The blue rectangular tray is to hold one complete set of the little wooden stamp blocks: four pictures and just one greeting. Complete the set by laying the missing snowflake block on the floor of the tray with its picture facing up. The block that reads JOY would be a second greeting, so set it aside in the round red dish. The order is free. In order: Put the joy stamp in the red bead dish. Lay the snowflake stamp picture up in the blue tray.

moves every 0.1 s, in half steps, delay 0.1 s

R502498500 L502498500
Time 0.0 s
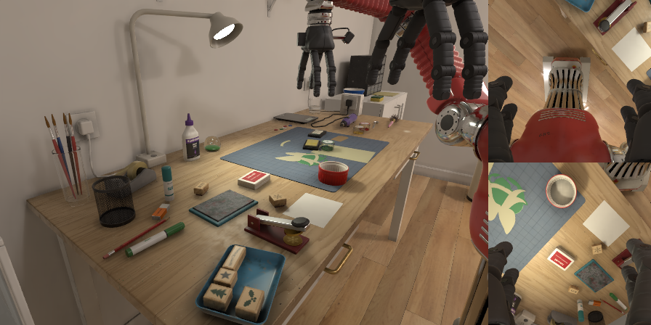C521 R548519443500600500511500401126t518426647i518574647m482574647r482426647e622475473 L558505347500600500489500599126t518574647i518426647m482426647r482574647e588468273

R498498500t500504500i500496500m500496500r500504500
R494500501t500507500i500493500m500493500r500507500
R494500501t500510500i500490500m500490500r500510500
R498500500t500510500i500490500m500490500r500510500
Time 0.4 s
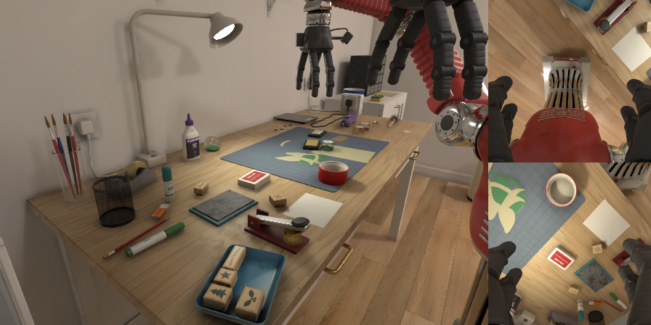C521 R547519443500600500511500401120t518432647i518568647m482568647r482432647e622475473 L558505346500600500489500599126t518574647i518426647m482426647r482574647e588468273

Rt500509500i500490500m500490500r500510500
Rt500507500i500490500m500490500r500510500
Rt500505500i500489500m500489500r500511500
Rt500505500i500489500m500489500r500511500
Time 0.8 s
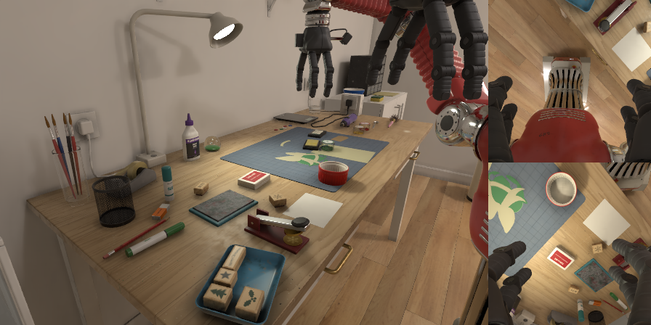C521 R546519443500600500511500401097t518443647i518556647m482556647r482444647e621475473 L558505347500600500489500599126t518574647i518426647m482426647r482574647e588468273

Rt500506500i500489500m500489500r500511500
R502494500t500507500i500489500m500489500r500511500
Rt500508500i500489500m500489500r500511500
Rt500508500i500489500m500489500r500511500
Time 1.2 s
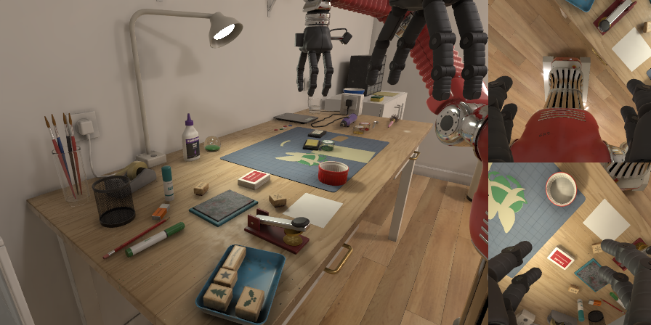C521 R546519443500600500511500401076t518450647i518542647m482542647r482458647e621475473 L558505347500600500489500599126t518574647i518426647m482426647r482574647e588468273

Rt500509500i500489500m500489500r500511500
Rt500509500i500495500m500495500r500505500
Rt500509500i500495500m500495500r500505500
Rt500509500
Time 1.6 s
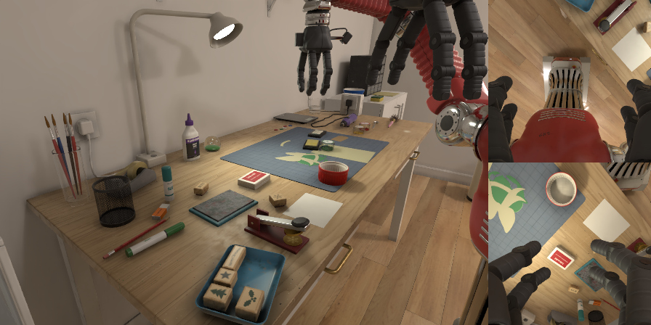C521 R546519443500600500511500401055t518461647i518532647m482532647r482468647e621475473 L558505347500600500489500599126t518574647i518426647m482426647r482574647e588468273

R503496507498500502500t500505500
R502496513495500503500
R500496520493500505500t500503500
R497496528491500504500e513516517
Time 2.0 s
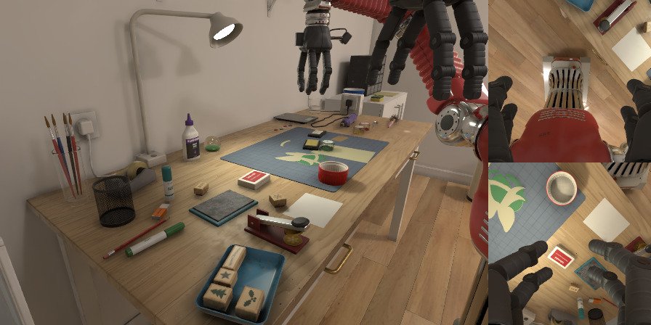C521 R546519445499600497511498401046t518468647i518530647m482530647r482470647e622476474 L558505347500600500489500599126t518574647i518426647m482426647r482574647e588468273

R497494536487500506500e517520519
R496496542484500509500e520528524
R497500548482500511500e521536528
R496504552482500511500e518542532 L502496500
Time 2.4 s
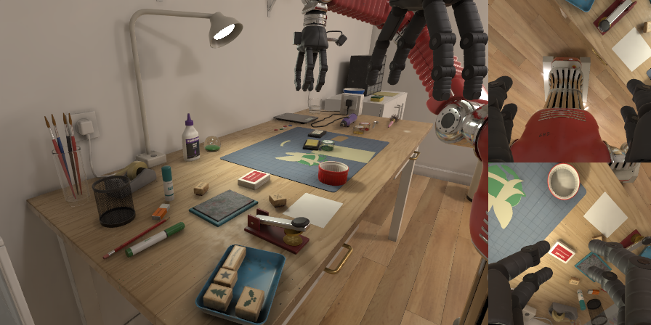C521 R545518453493599487512488401044t518470647i518530647m482530647r482470647e626481479 L558505347500600500489500599126t518574647i518426647m482426647r482574647e588468273

R494506556479498512500e516548534
R491512559479498514500e514552533
R491520561477496514500e512560533
R489526561477494516500e506564532
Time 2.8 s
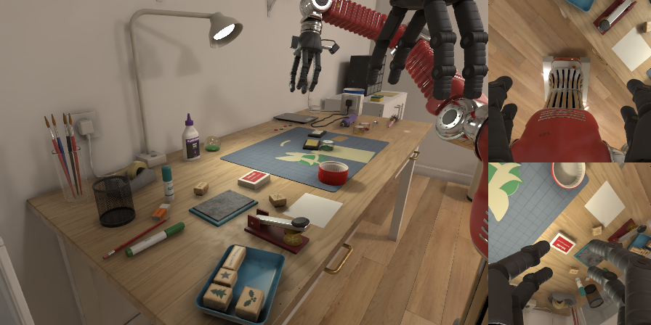C521 R543521465484594471515473405044t518470647i518530647m482530647r482470647e629491486 L558505347500600500489500599126t518574647i518426647m482426647r482574647e588468273

R483532558477494516500e498570532
R478538551477492516500e495568528
R473548546476490518500e487574526
R466552538478490518500e480576521
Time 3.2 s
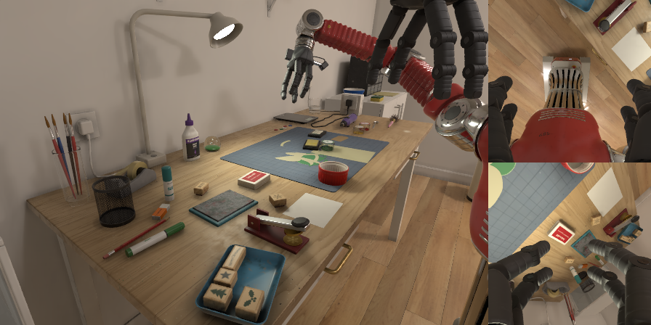C521 R538529476475584452525458413043t518470647i518530647m482530647r482470647e630506493 L558505347500600500489500599126t518574647i518426647m482426647r482574647e588468273

R460556529480488519500e468574516
R454560520482486519500e463574511
R448558507484484519500e454566506
R442556495486482520500e447562502
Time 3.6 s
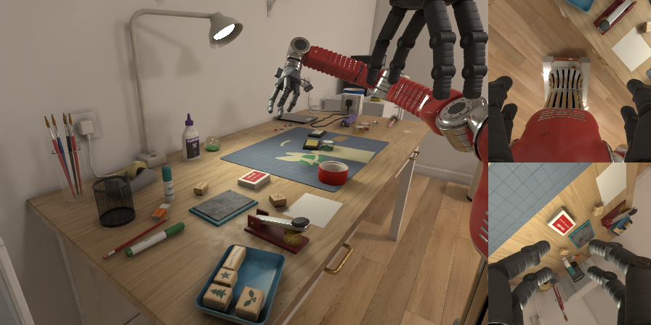C521 R529541481469572438540450423043t518470647i518530647m482530647r482470647e623523497 L558505347500600500489500599126t518574647i518426647m482426647r482574647e588468273

R434556484488482520500
R432548473490482521500
R430544462492480521500e432540485
R429534456496480520500e435522480
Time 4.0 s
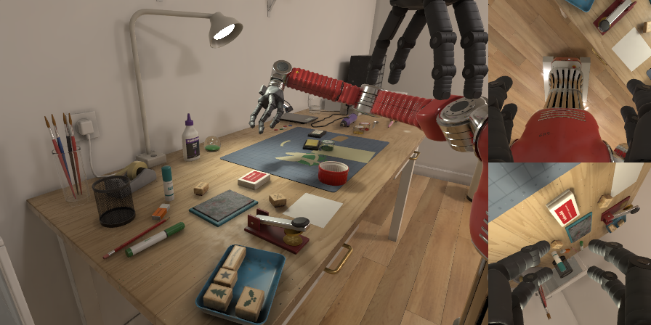C521 R514553477469561427558451435043t518470647i518530647m482530647r482470647e610536495 L558505347500600500489500599126t518574647i518426647m482426647r482574647e588468273

R425524445500478522500e428518474
R427518442502478521500e428512470
R433512443505480519500e433502469
R436502441507480520500e435494465
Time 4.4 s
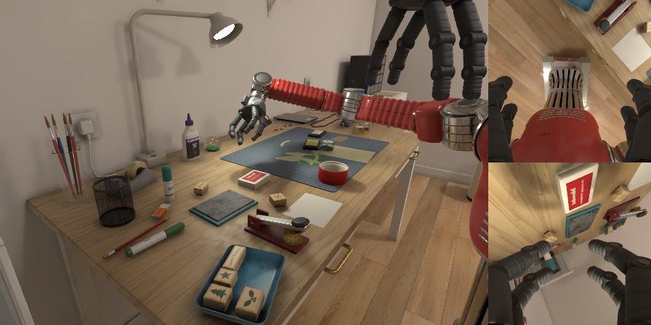C521 R498559465473556422574461446043t518470647i518530647m482530647r482470647e594540490 L558505347500600500489500599126t518574647i518426647m482426647r482574647e588468273

R442494442508482520500e441488467
R447488447508484520500e449484468
R452484450511484518500e451480466
R458482453511486516500e455476469
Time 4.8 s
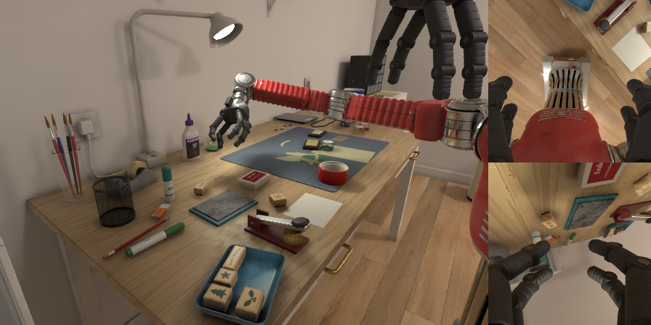C521 R485558453476557422586475455043t518470647i518530647m482530647r482470647e580538482 L558505347500600500489500599126t518574647i518426647m482426647r482574647e588468273

R461478456511486516500e463478469
R467476461511488516500e469480472
R473476469512490514500e476474477
R478478476510490512500
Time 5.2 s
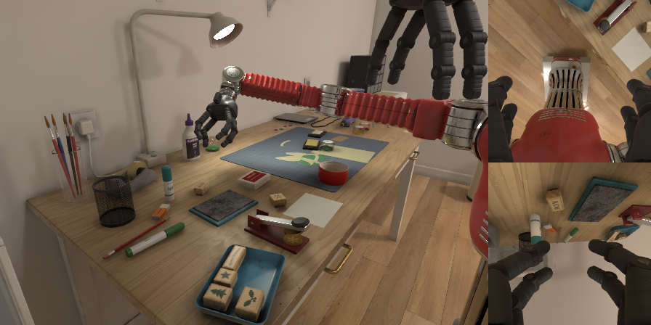C521 R477554444477561424592490463043t518470647i518530647m482530647r482470647e571533475 L558505347500600500489500599126t518574647i518426647m482426647r482574647e588468273

R482480478508492512500
R485482481506494509500
R492484488505496507500
R495488493
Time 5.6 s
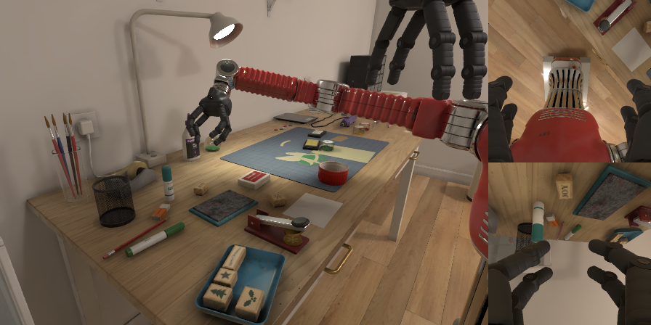C521 R473550439477564427595499468043t518470647i518530647m482530647r482470647e567529471 L558505347500600500489500599126t518574647i518426647m482426647r482574647e588468273

R498494498502500500500
R500496500
hold
hold
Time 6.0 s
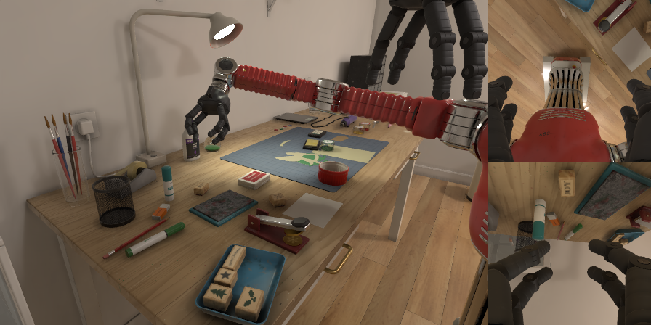C521 R472550439476565427595500469043t518470647i518530647m482530647r482470647e566528470 L558505347500600500489500599126t518574647i518426647m482426647r482574647e588468273

R502518500e507504505
R502542500500500502500
R502566500
R502578500
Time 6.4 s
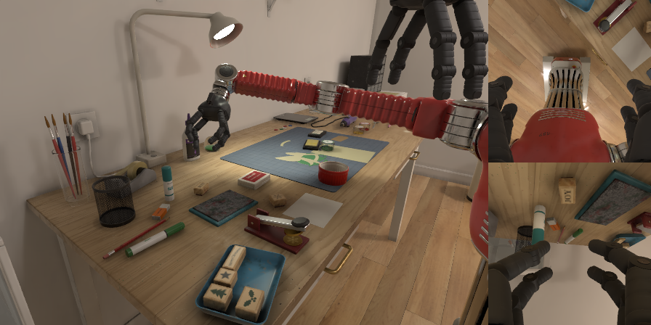C521 R472556439476564427595500469043t518470647i518530647m482530647r482470647e567530471 L558505346500600500489500599126t518574647i518426647m482426647r482574647e588468273

R502568500
R502546500
R502524500
hold
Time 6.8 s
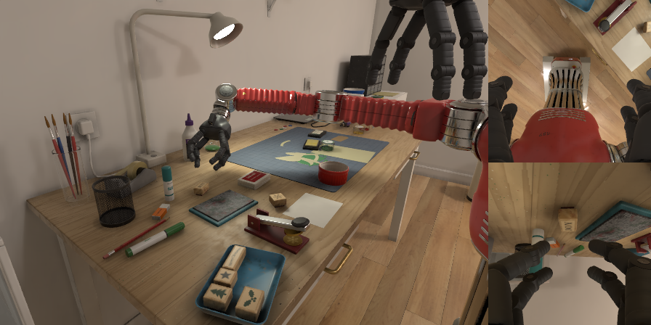C521 R473570439476564427595500469043t518470647i518530647m482530647r482470647e568536472 L558505347500600500489500599126t518574647i518426647m482426647r482574647e588468273

hold
hold
hold
R498510489
R494524479
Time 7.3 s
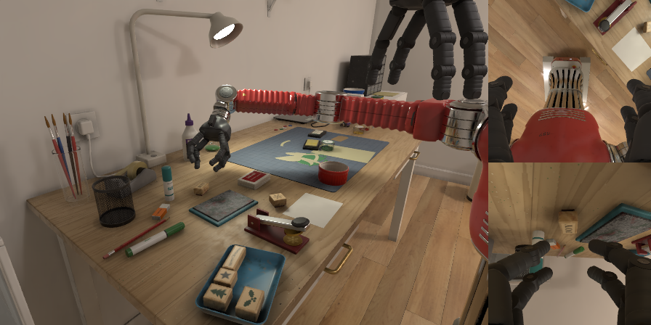C521 R472571439476564427595500469043t518470647i518530647m482530647r482470647e568537472 L558505347500600500489500599126t518574647i518426647m482426647r482574647e588468273

R494536479
R495542483t500503500i500497500m500497500r500503500
R498534489t500506500i500494500m500494500r500506500
R499524494500498500500t500509500i500491500m500491500r500509500
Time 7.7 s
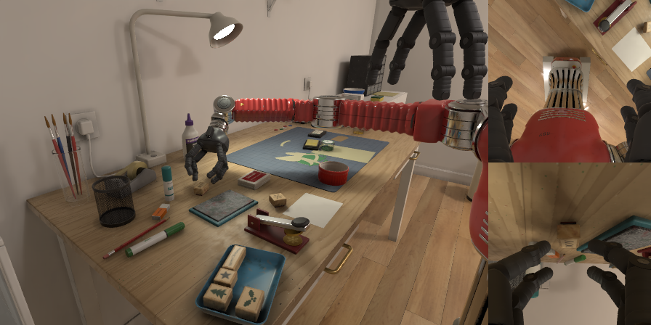C521 R471579434476564427595500469041t518472647i518529647m482529647r482471647e567540471 L558505347500600500489500599126t518574647i518426647m482426647r482574647e588468273

R500510498t500511500i500489500m500489500r500511500
R502502500500500500500t500506499i500494499m500494499r500506499
R502496500t500503499i500498499m500494499r500506499
Rt500508497i500488496m500490497r500510497
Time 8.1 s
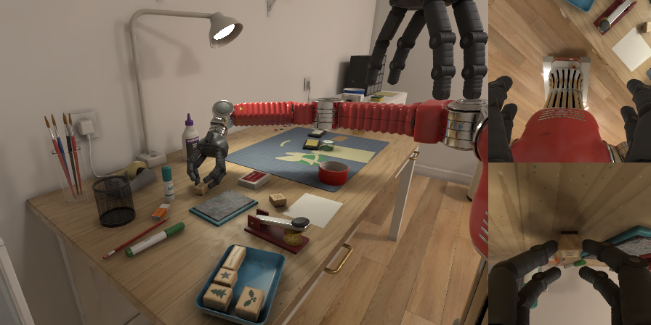C521 R471582434477564427595500469025t518480647i518521647m482519647r482481647e566542470 L558505347500600500489500599126t518574647i518426647m482426647r482574647e588468273

Rt500521491i500470487m500473488r500527488
Rt500532483i500456474m500461475r500539475
Rt500535480i500453469m500465475r500535475
Rt500533482i500454471m500470479r500530479
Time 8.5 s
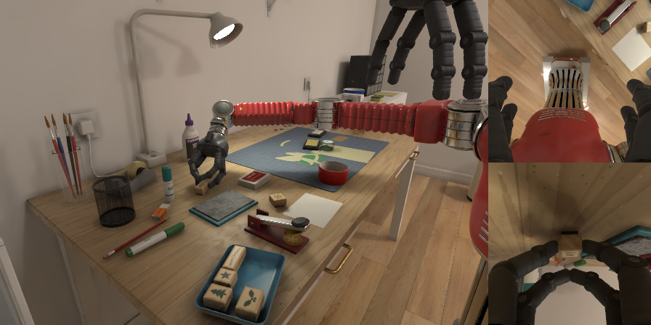C521 R470582434477564427595500469021t518483646i518520646m482505641r482495641e566542470 L558505347500600500489500599126t518574647i518426647m482426647r482574647e588468273

R502494500t500531483i500455473m500472482r500528482
R502476500t500530484i500456474m500473482r500527482
R504454501i500457475m500474483r500526483
R518432503502500500500t500529485
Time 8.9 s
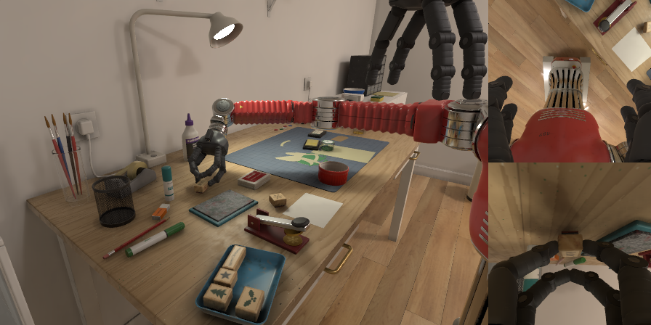C521 R471579434477564427595500469021t518483646i518520647m482505642r482495642e566541470 L558505347500600500489500599126t518574647i518426647m482426647r482574647e588468273

R538418505504498501500i500458476m500475484r500525484
R566428508510492500500
R589448513517488497500e562468550
R601470515519486497500e570476552
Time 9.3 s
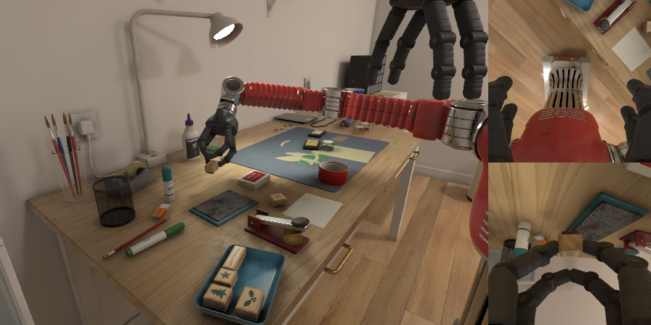C521 R481564435479569430596502473021t518483646i518520647m482505642r482495642e573535477 L558505346500600500489500599126t518574647i518426647m482426647r482574647e588468273

R605482514519486497500
R605490514519486497500
R607490514519486497500
R609490514519486497500
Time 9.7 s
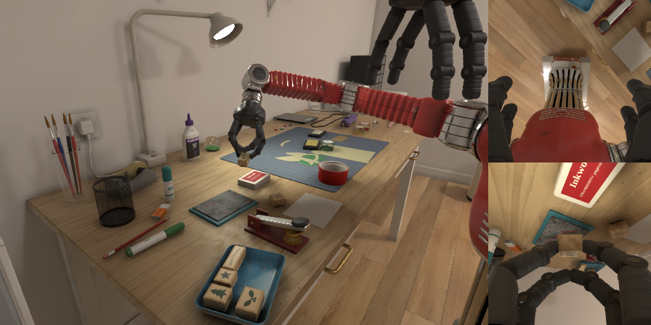C521 R504562439486578439598504483021t518483646i518520647m482505642r482495642e589531488 L558505347500600500489500599126t518574647i518426647m482426647r482574647e588469273

R607492514519484495500t500528486i500459477m500476485r500524485
R609492514519484495500
R609490514519486497500
R607490514519486497500
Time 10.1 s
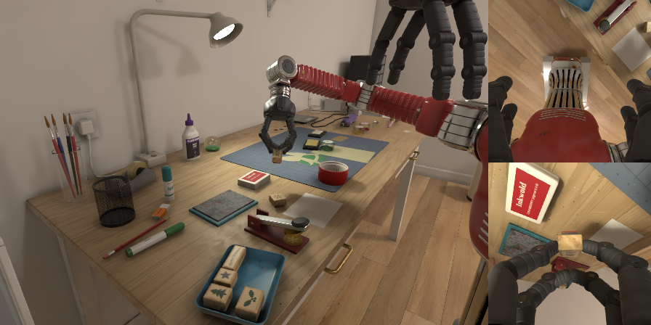C521 R528560442493587450600504493021t518483646i518520647m482505642r482495642e605532494 L558505347500600500489500599126t518574647i518426647m482426647r482574647e588469273

R605490514519484495500
R605492514519484495500
R605494514519486495500
R605500514517488497500
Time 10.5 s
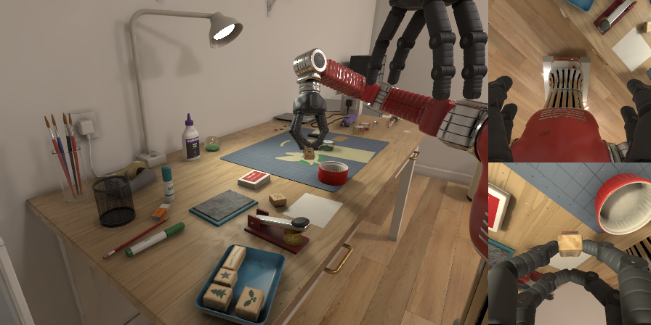C521 R551559445499593464600503504021t518483646i518520647m482505642r482495642e620534497 L558505347500600500489500599126t518574647i518426647m482426647r482574647e588469273

R595508512515488497500e567520502 Le500498500
R570520509
R538526505502496498500
R518518503
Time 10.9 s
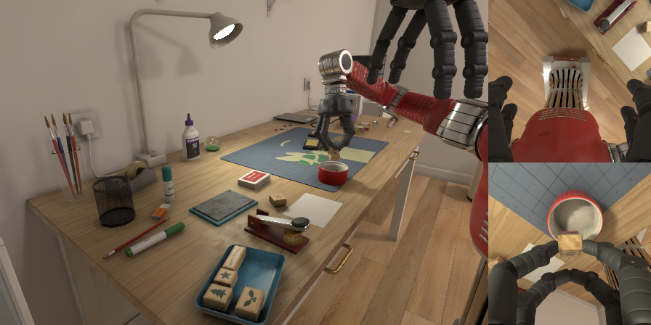C521 R568563448502596472599501510021t518483646i518520647m482505642r482495642e634538498 L559505347500600500489500599126t518574647i518426647m482426647r482574647e588468273

hold
R500498500500500498500
hold
R500500500
